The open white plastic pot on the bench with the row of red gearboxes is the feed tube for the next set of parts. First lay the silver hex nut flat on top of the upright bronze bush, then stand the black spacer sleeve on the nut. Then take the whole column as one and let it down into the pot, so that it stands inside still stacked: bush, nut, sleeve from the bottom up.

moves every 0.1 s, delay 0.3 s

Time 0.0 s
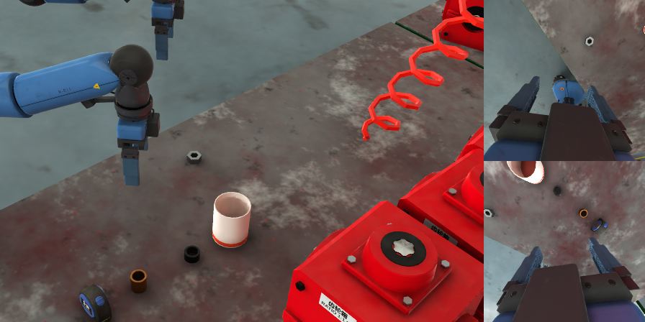C542 R463723486500600500495500400094e386686490 L469721593500600500495500400094e393685597

hold
R503500502500500497500 L502498505
R509499504500499493500 L506496512
R516499507499499489500 L510493520
R522499509499498485500 L514490528
R524499511499498482500 L515490532
R525498511499498482500 L515490531
R525498511499498482500 L512491525
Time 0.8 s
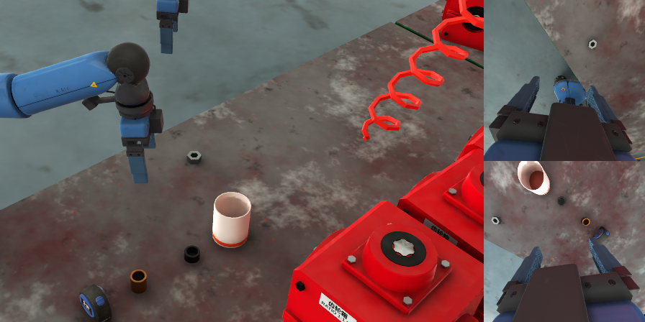C542 R469723488513599499496500400094e385688491 L472719600500600500495500400094e395683600

R525498510500498481500 L509493518
R524498510500498481500 L505496510
R524497510500498481500
R524497511500498481500
R524496511500498481500
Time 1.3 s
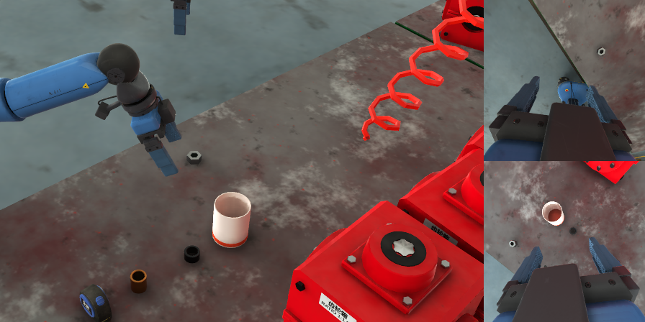C542 R482722494545589500500500400094e380694494 L479715614500600500495500400094e400672607

R524496511500498482500
R523496510500498482500
R519498509500499485500 L500499500
R513498507500499489500
R508498504500499493500
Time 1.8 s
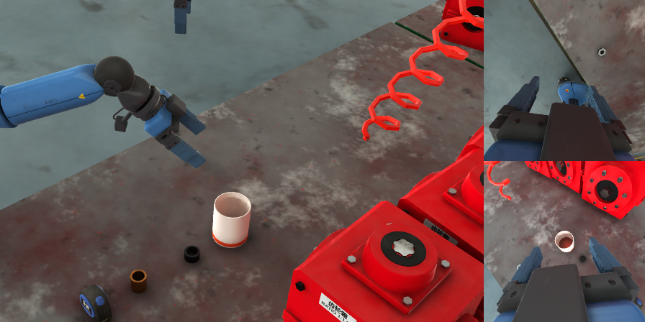C542 R496720500573568503504500400094e376698496 L479714614500600500495500400094e401671608

hold
hold
hold
hold
hold
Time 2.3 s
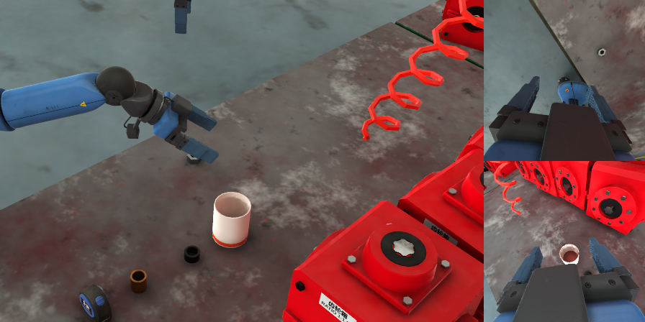C542 R501720503582557504505500400094e374700497 L479714614500600500495500400094e401671608

R499503500e500503500 L499503500e500504500
R499508500e500509500 L499508500e500509500
R500513500e500514500 L500514500e500514500
R500518500e500518500 L500518500e500518500
R500523500e500520500 L500522500e500521500
R500525500e499521500 L500525500e499522500
R500522500e500521500 L500522500e500521500
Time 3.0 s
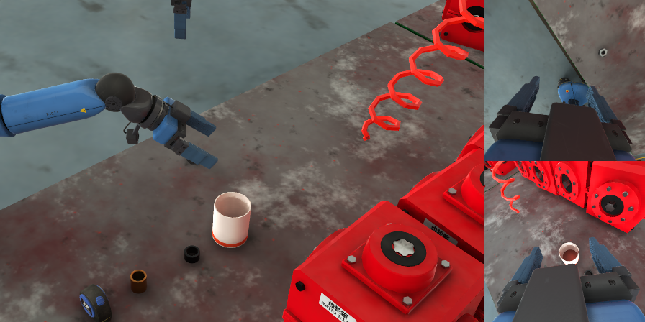C542 R501724503582557504505500400094e374703497 L479719614500600500495500400094e401675608

R500521500e500521500 L499521500e500521500
R499520500e500521500 L499520500e500521500
R499520500e500521500 L500520500e500520500
R500520500e500521500 L500520500e500520500
R500520500e500521500 L500519500e500521500
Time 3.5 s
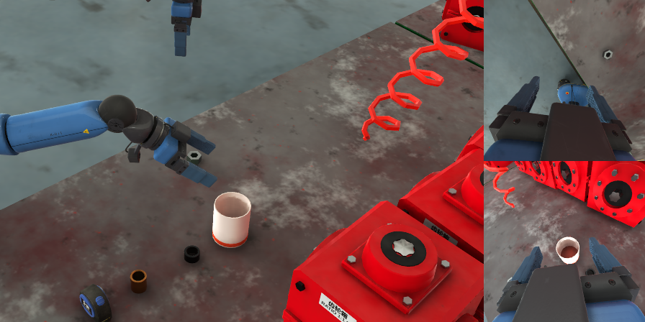C542 R501738503582557504505500400094e374715497 L479732614500600500495500400094e400687608

R500521500e500521500 L500521500e500522500
R500521500e500521500 L499522500e500522500
R499520499e500521500 L499521500e500521500
R499519500e500521500 L500519500e500520500
R500519500e500521500 L500519500e500520500
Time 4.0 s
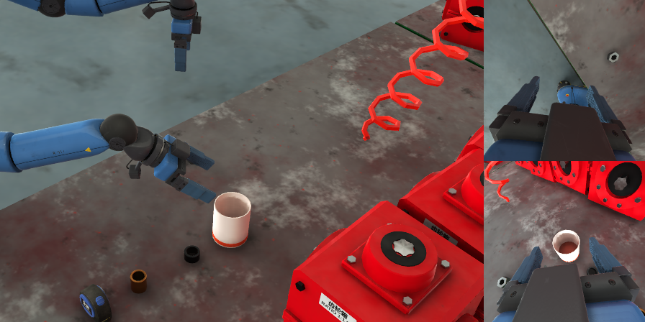C542 R501748503582557504505500400094e374726497 L479742614500600500495500400094e401698608

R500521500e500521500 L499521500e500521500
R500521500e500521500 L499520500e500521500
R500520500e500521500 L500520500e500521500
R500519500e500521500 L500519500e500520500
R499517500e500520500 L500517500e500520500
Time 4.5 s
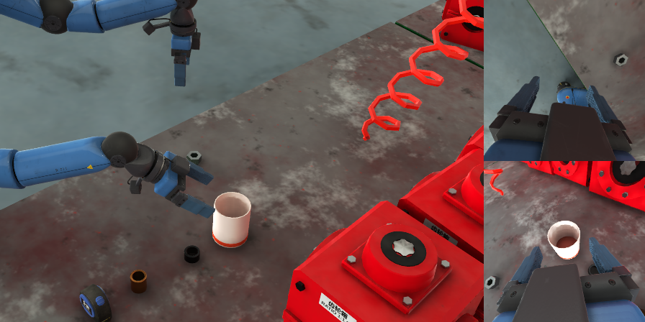C542 R501761503582557504505500400094e374738497 L479755614500600500495500400094e400710608

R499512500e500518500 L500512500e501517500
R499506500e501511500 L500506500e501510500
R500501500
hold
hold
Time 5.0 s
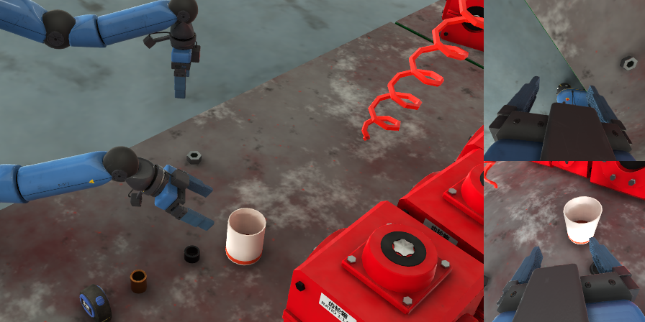C542 R501770503582557504505500400094e374749497 L479764614500600500495500400094e401721608

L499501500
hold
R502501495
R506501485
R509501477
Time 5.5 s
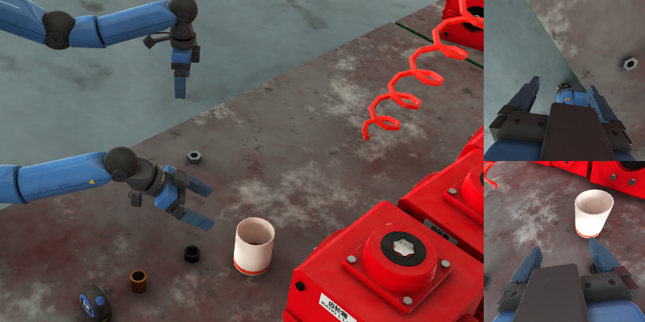C542 R501770503582557504505500400094e374750497 L479764614500600500495500400094e401721608

R511501473
R513502473
R517504478
R521506486
R524507494
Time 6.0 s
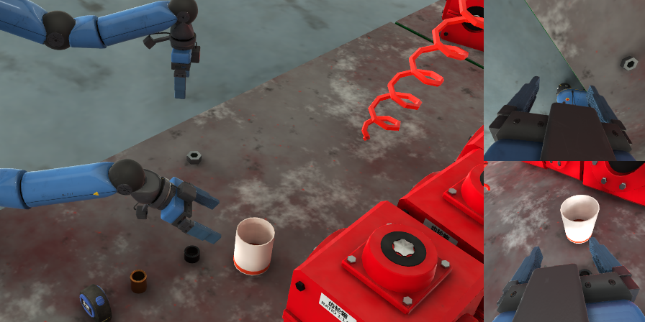C542 R505770494582557504505500400094e378747493 L479764614500600500495500400094e401721608

R524507500
R520507502
R514505502500500500460
R507502501500500500460
R502500501500500500460
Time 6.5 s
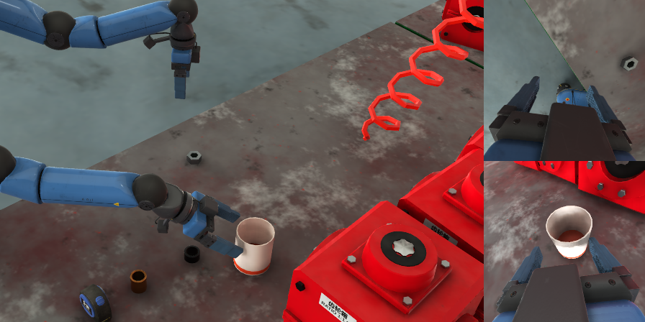C542 R517774488582557504505500400094e389732490 L479764614500600500495500400094e401721608

R500500501500500500460
R500500500500500500460
R500500500500500500460
R500499500500500500460
R499500500500500500460
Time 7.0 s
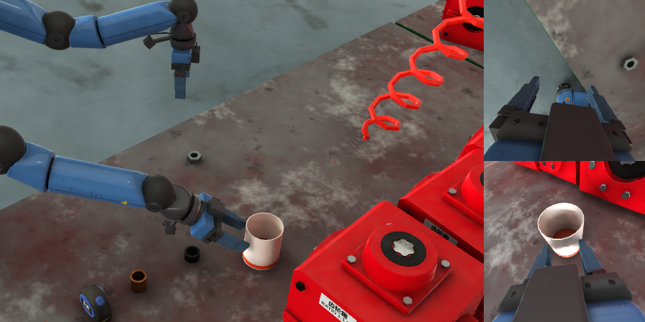C542 R521775488582557504505500400054e396720490 L479764614500600500495500400094e401721608

R499499500500500500463
R500499500
hold
hold
hold
